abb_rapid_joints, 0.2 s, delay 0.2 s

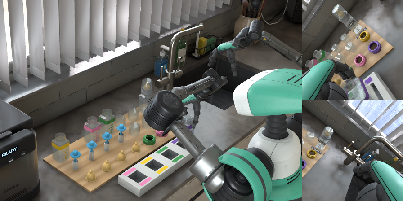R joints 137 81 -95 112 -91 87 -149, 463 -347 254, 0 0 -100, 100 0 0, 96, tips 15 -12 123, 21 106 124, 4 106 125, -13 107 122, -28 104 102. L joints 124 5 -98 96 87 -90 86, 431 -90 126, -15 17 -98, -99 -2 15, 43, tips 15 -17 124, 24 -75 125, 7 -75 125, -10 -42 56, -22 -42 51. Torso joints 231. Base. Camera -422 1208 1131, 53 -67 -51, -76 -65 7
T_ROB_R: MoveAbsJ [136.9,80.7,-94.8,111.6,-91.0,87.0,-149.3], vmax, fine, tool0;
T_ROB_R: g_MoveTo 96.0;
T_ROB_R: Set_thumb [15.0,-12.0,123.1];
T_ROB_R: Set_index [21.1,105.6,124.2];
T_ROB_R: Set_middle [4.0,106.3,125.3];
T_ROB_R: Set_ring [-12.5,106.7,121.6];
T_ROB_R: Set_little [-28.1,104.4,102.2];
T_ROB_L: MoveAbsJ [124.1,4.8,-97.8,95.8,86.6,-90.5,86.4], vmax, fine, tool0;
T_ROB_L: g_MoveTo 42.7;
T_ROB_L: Set_thumb [15.3,-17.1,124.4];
T_ROB_L: Set_index [23.7,-74.7,125.1];
T_ROB_L: Set_middle [6.5,-74.8,125.1];
T_ROB_L: Set_ring [-10.4,-42.0,56.3];
T_ROB_L: Set_little [-21.7,-41.6,51.5];
Set_torso [231.0];
Set_base [0.0,0.0,0.0];

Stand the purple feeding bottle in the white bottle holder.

T_ROB_L: MoveAbsJ [123.6,4.9,-98.2,96.1,86.1,-90.0,86.7], vmax, fine, tool0;
T_ROB_L: g_MoveTo 28.0;
T_ROB_L: Set_thumb [17.1,-37.9,120.4];
T_ROB_L: Set_index [22.7,-64.1,123.2];
T_ROB_L: Set_middle [6.2,-64.1,122.2];
T_ROB_L: Set_ring [-10.6,-42.3,56.0];
T_ROB_L: Set_little [-21.1,-41.1,51.8];
Set_base [-0.2,-0.1,0.0];
